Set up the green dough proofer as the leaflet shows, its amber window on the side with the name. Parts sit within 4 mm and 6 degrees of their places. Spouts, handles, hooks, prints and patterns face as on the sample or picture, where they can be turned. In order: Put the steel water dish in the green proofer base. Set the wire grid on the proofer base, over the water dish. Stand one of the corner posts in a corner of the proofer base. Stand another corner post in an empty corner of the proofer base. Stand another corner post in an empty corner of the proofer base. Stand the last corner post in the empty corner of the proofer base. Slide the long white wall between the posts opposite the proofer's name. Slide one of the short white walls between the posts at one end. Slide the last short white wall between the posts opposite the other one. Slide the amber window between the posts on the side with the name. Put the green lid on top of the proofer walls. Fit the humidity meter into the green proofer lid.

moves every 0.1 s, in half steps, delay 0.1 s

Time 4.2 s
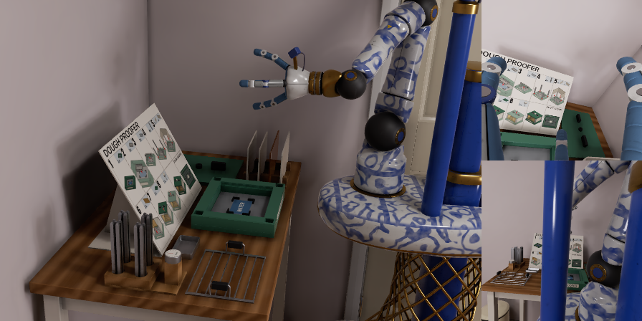C521 R514592634405507530531514594142t500418647i571541647m429541647e624547664

hold
B500502500
B499506500
B499511500
B498517500
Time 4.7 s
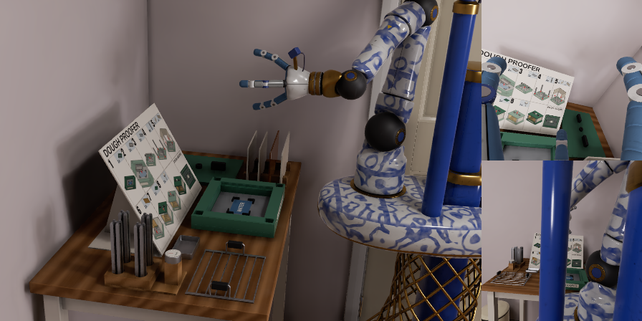C521 R514592632405507530531514594142t500418647i571541647m429541647e624547663

B497523500
B496528500
B496532500
B496536500
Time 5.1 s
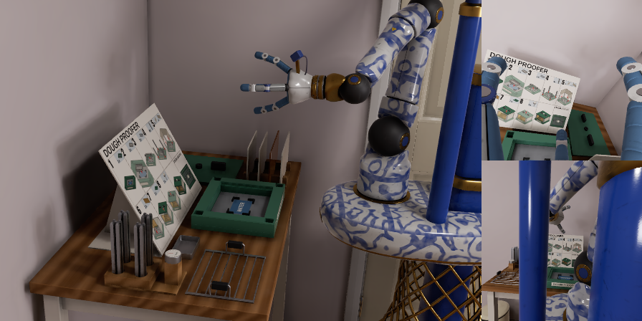C521 R515592622405507530531514594142t500418647i571541647m429541647e625547654

B495540500
B495543500
B494546500
B494547500
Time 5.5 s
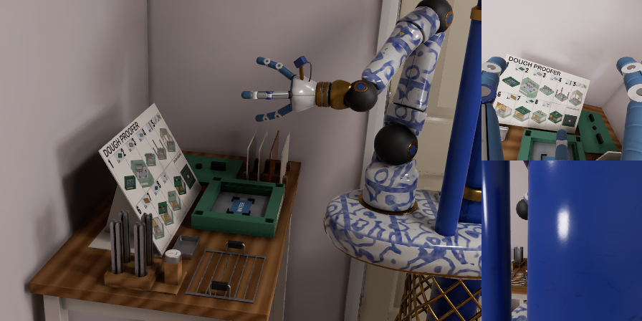C521 R515592605405507530531514594142t500418647i571541647m429541647e625547637

B494548500
B494549500
B494549500
B494547500
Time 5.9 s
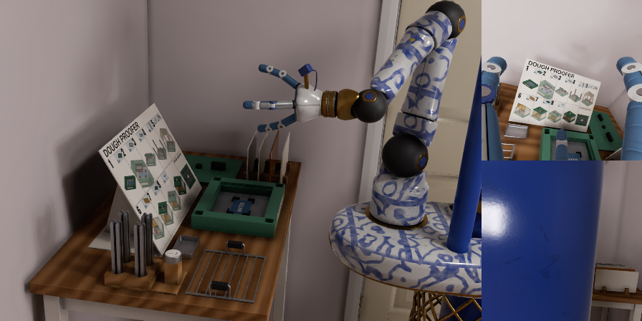C521 R516592584405507530531514594142t500418647i571541647m429541647e626547617

B495545500
B495543500
B495540500
B495536500
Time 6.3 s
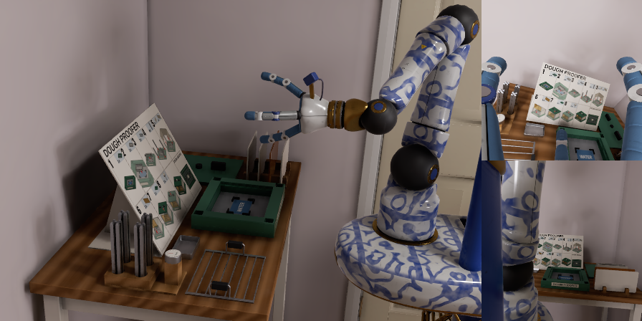C521 R517592565405507530531514594142t500418647i571541647m429541647e627547597

B496531500
B497527500
B498522500
B498517500
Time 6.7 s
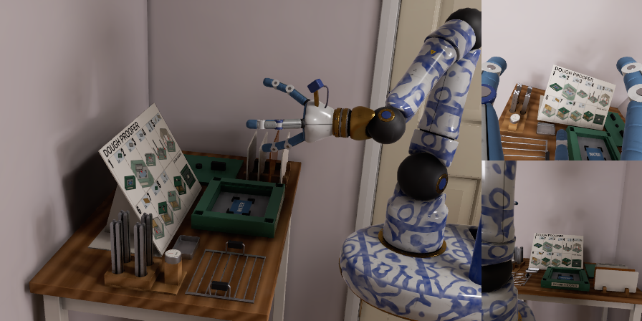C521 R517592552405507530531514594142t500418647i571541647m429541647e627547583

B499511500
hold
hold
hold
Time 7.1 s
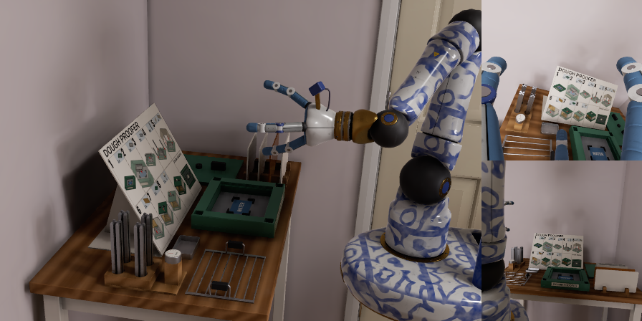C521 R517592548405507530531514594142t500418647i571541647m429541647e627547578

hold
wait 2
Rt500503500i497498500m503498500
Rt500505501i493496502m507496502
Rt500511503i487493503m513493503
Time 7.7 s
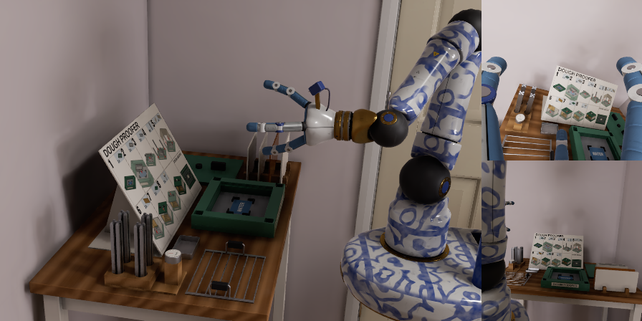C521 R517592548405507530531514594142t500419647i570540647m430540647e627547578

Rt500512503i487492503m513492503
Rt500510502i489493502m511493502
Rt500508500i491495500m509495500
Rt500507500i493496499m507496499
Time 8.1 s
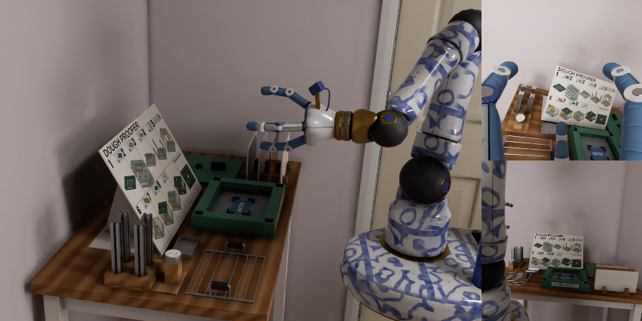C521 R517592548405507530531514594115t500432650i556532650m444532650e627547578

Rt500508500i493496499m507496499
Rt500509499i493496498m507496498
Rt500510498i493496498m507496498
Rt500510497i494497498m506497498
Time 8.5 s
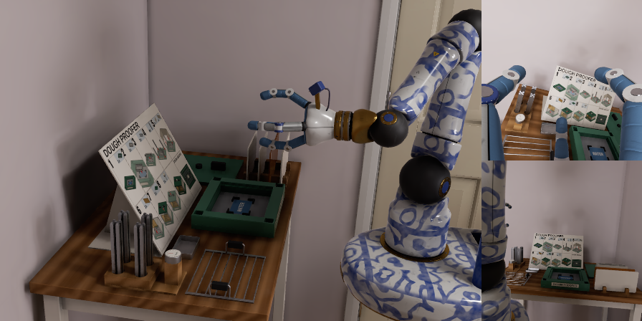C521 R517592548405507530531514594094t500442650i547527649m453527649e627547578

Rt500507498
hold
R498500502498502500500
R497502505490504500500
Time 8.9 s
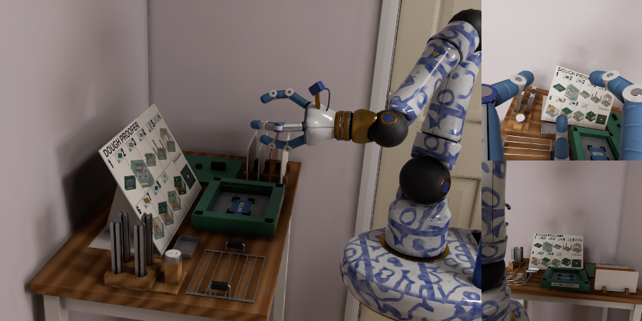C521 R517592548405507530531514594079t500452647i541524647m459524647e627547578

R491506508482508500500
R488510513472512501500
R483516518462518503500
R480520522452524505500
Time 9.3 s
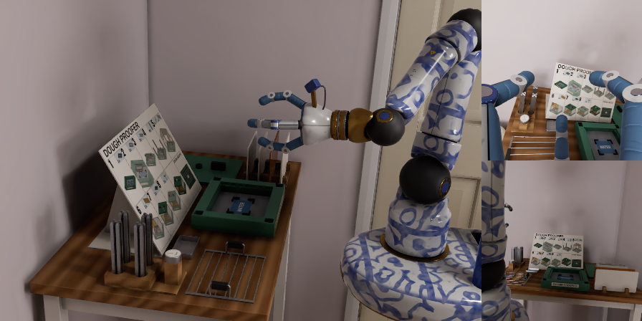C521 R516593550407511534536526590079t500453647i541524647m459524647e626546577

R479524527442530507500
R477528529435536511500
R476534531429542514500
R474540534424548519500
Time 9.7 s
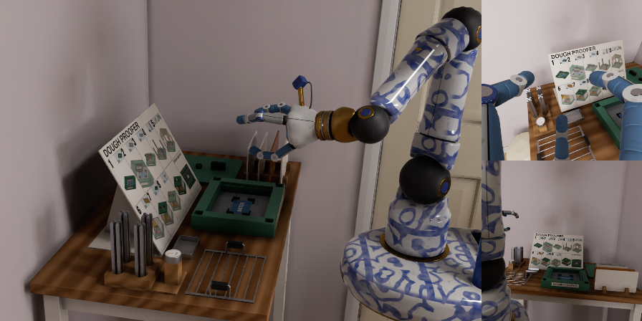C521 R512598556414522547550560562079t500453647i541524647m459524647e620545572

R474544534419556524500
R476550533416564529500
R476554531415572533500
R476558531414580539500
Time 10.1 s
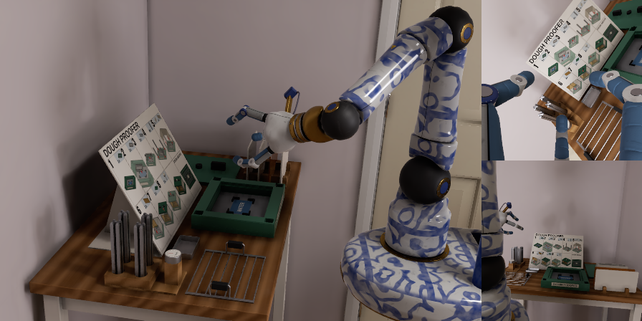C521 R507608563431541560548588496079t500453647i541524647m459524647e610544565

R475560529417588543500
R476564525419596546500e429512479
R476566523424602550500
R474568521428608551500
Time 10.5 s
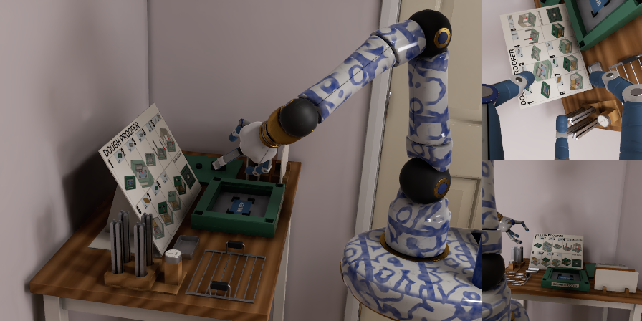C521 R502622569456562565495571430079t500453647i541524647m459524647e596546558

R472568516435612552500
R470568514438616549500e427526502
R468566512444618548500e429528510
R466562513452620544500e431532514
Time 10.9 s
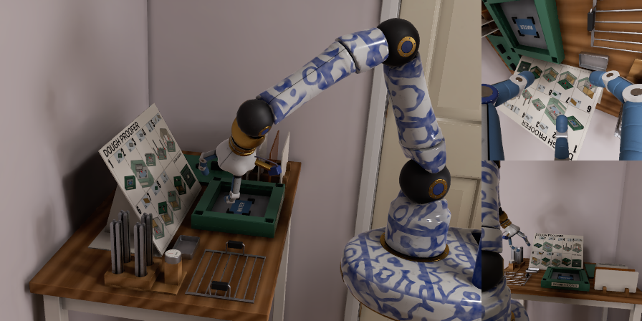C521 R497637573480580556419519444079t500453647i541524647m459524647e580551557

R463560511457618539500e434534515
R463558509460616534500e439534520
R462554512465614531500e443534523
R462548512469608527500e450534524
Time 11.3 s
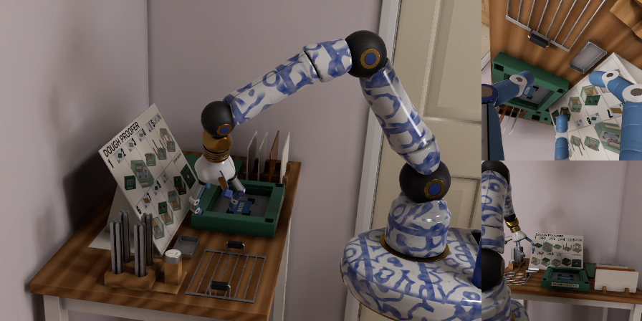C521 R490651575497593537405486527079t500453647i541524647m459524647e565558560

R462544512472602522500e456534525
R463540511475594519500e462534526
R466536513478584514500e468530525
R470530512482574512500e472526524
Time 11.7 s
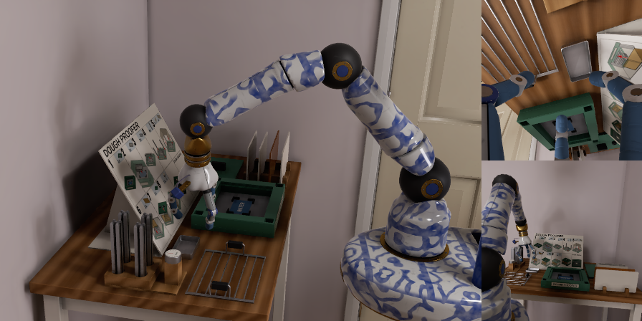C521 R482661576502598517454485587079t500453647i541524647m459524647e555566565

R474524511483566507500e476524521
R478520511487556505500e481520518
R482516510489544504500e487516515
R487512505493530504500e492512512
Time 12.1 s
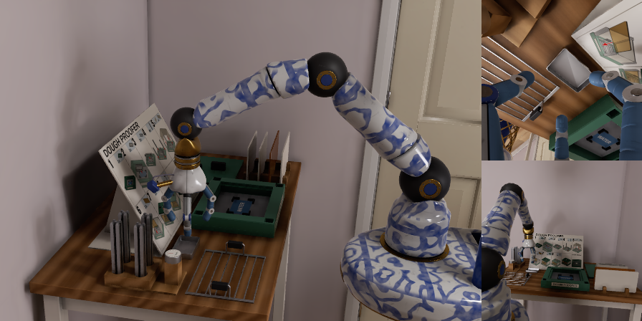C521 R476666579502600504502496600079t500453647i541524647m459524647e549572569

R493508504494518503500
hold
R498500502500502500500
hold
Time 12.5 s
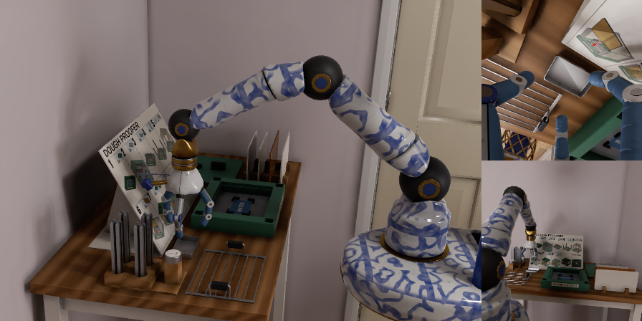C521 R474668579500600500518500598079t500453647i541524647m459524647e548573571

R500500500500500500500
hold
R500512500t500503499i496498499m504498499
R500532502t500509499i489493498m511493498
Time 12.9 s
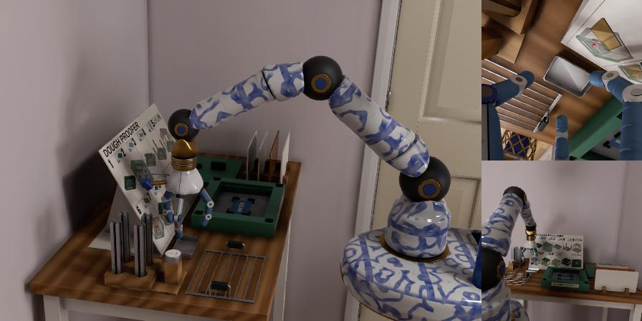C521 R474668580500600500518500598079t500453647i541524647m459524647e548574571

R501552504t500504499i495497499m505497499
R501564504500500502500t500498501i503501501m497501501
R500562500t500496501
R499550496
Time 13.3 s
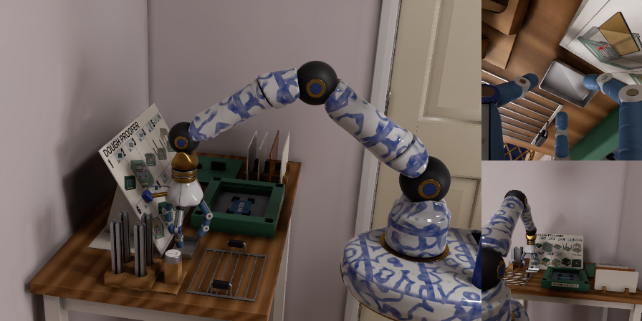C521 R474678580500600500518500598066t500457646i535520646m465520646e545577572

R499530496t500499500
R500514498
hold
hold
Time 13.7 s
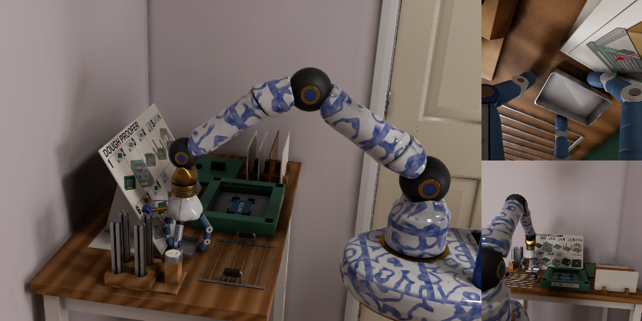C521 R474685580499600500518500598074t500455647i539522647m461522647e543580571

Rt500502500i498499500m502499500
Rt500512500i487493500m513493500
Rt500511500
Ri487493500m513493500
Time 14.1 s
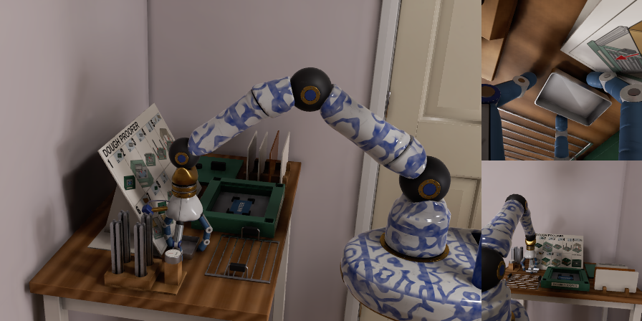C521 R474685580499600500518500598067t500458647i536521647m464521647e543580571

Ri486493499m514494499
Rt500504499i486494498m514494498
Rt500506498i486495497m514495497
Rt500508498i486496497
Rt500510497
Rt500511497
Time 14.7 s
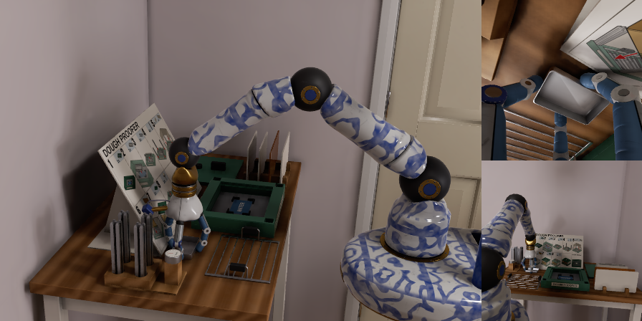C521 R474685580499600500518500598056t500465647i532517649m468517649e543580571

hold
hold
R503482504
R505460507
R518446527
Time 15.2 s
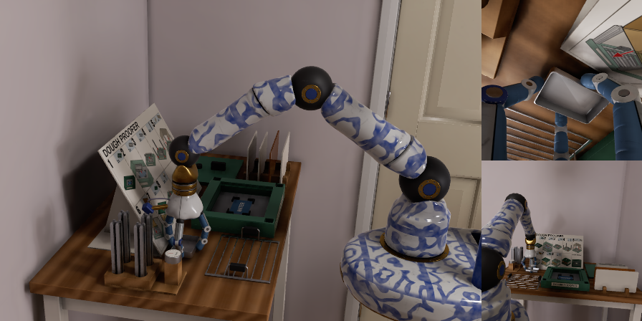C521 R474683580499600500518500598056t500466646i532518649m468518649e543579571

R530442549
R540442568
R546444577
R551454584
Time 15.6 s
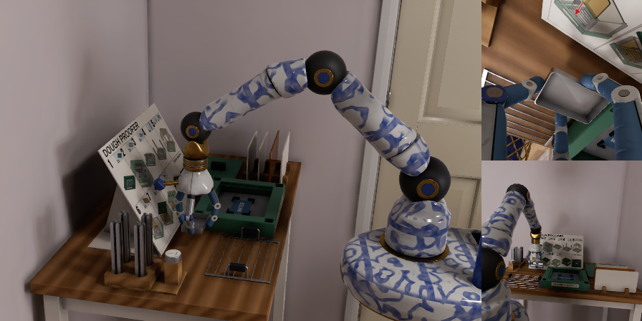C521 R481671591499600500518500598056t500467646i532518649m468518649e551571575

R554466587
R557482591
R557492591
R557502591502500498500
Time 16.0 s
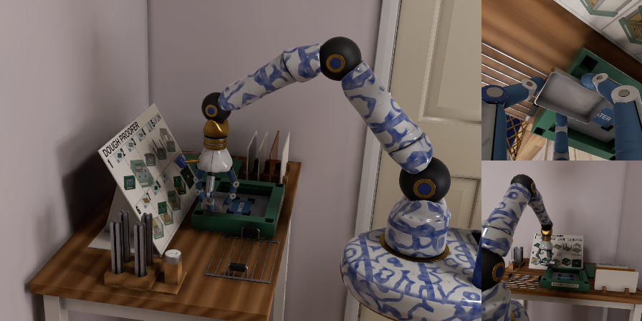C521 R492665609499600500518500598056t500467646i532518649m468518649e559565582

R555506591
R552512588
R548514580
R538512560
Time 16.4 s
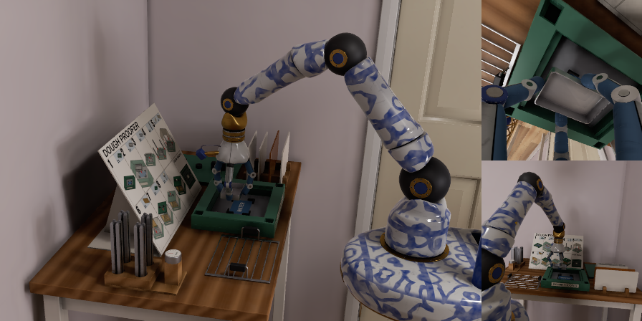C521 R504667628500600500518500598056t500467646i532518649m468518649e564564589

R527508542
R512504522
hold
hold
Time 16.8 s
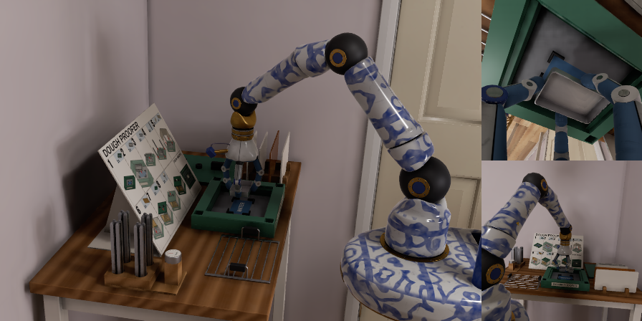C521 R509668636500600500518500598056t500467646i532518649m468518649e565564594

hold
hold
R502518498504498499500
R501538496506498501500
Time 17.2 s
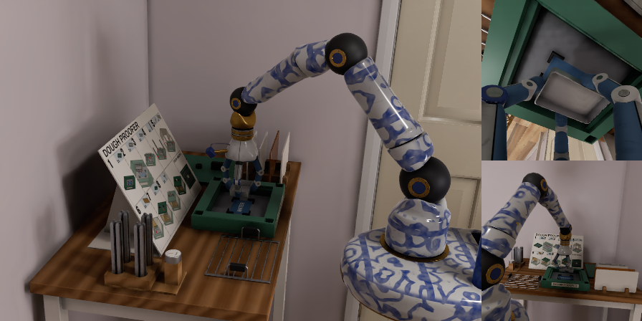C521 R509669636500600501518499598056t500467646i532518649m468518649e565564593

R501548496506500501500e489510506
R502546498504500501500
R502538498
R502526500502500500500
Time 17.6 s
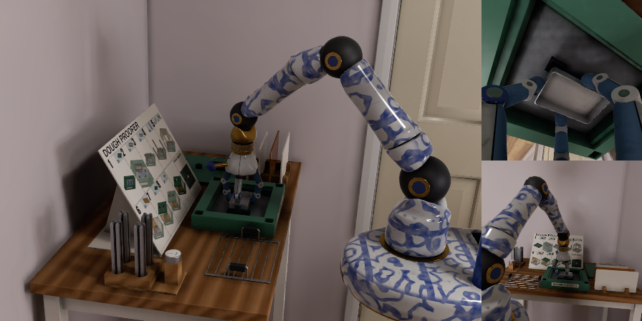C521 R509679635500600505517496598056t500467646i532518649m468518649e562567594

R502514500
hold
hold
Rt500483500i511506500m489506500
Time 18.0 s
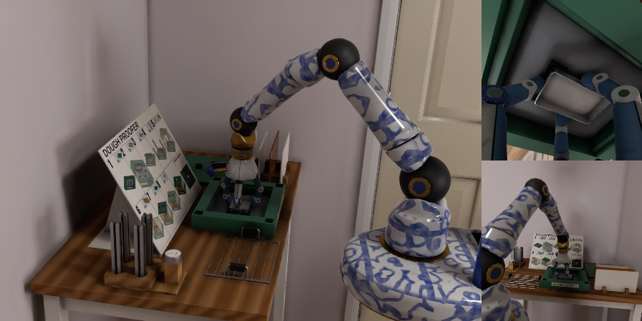C521 R509681635500600505518495598055t500467646i532518649m468518649e561568595

Rt500480500i515508500m485508500
Rt500479499i515509500m485509500
Rt500495499i506504499m489507498
Rt500505500i497498499m499501499
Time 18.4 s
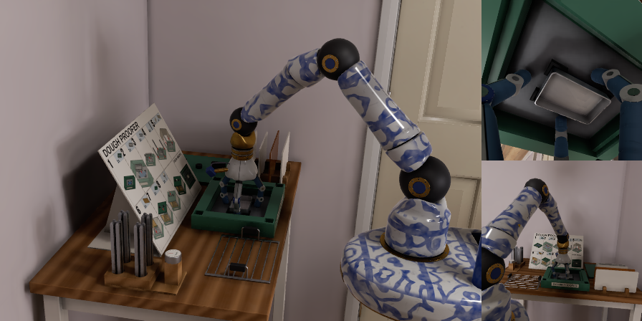C521 R509681635500600505518495598090t500447646i546526649m454526649e561568595

R500500500t500508501i494497499m505498499
Ri496498499m507497499
Ri498499499
Rt500502500m503498499
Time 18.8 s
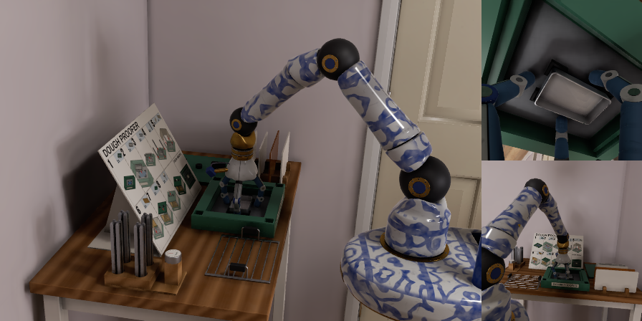C521 R509681635500600505518495598079t500454646i541523648m458524647e561568595

Rt500503500
Rt500504500i500500499
Rt500501500
R500496500t500499500
R499478496t500496500
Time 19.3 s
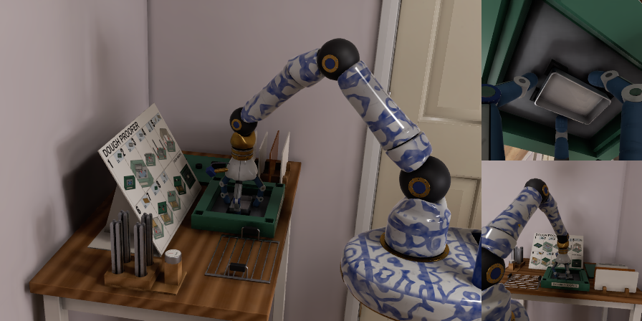C521 R509681635500600505518495598075t500457646i540523647m459523647e561568595

R500456488500500502500t500497500
R501442461501500506500t500499500
R501438431502500508500
R501436412502500510500
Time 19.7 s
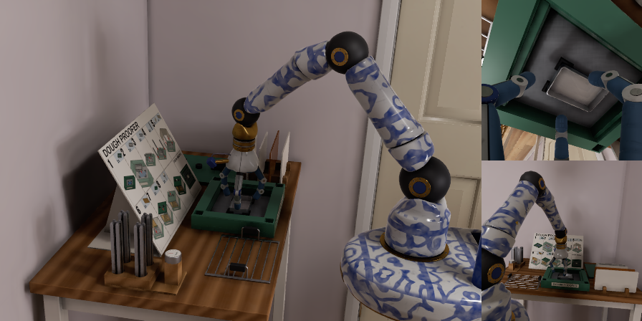C521 R509672630497600506518495598077t500454646i540523647m459523647e565563591

R500440406502500510500
R501448400502500510500
R500460394502500508500
R499472390502500510500
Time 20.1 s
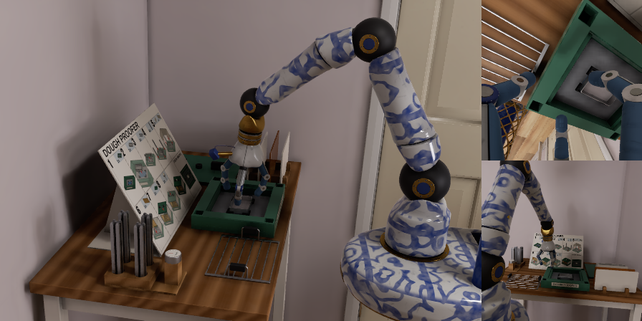C521 R509660609489599508518494598077t500454646i540523647m459523647e576553579

R499484390502500510500
R500494388502500510500
R500500388502500510500
R500506388500502510500
